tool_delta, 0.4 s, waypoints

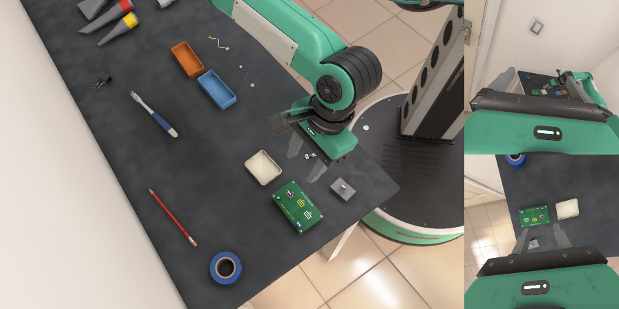R 45 624 274, -26 95 -18, -55 1 84, 50. L 428 344 59, -100 7 -2, -4 -39 92, 110. Camera 758, -12 89 43, 99 14 0

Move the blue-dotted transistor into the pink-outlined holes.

done
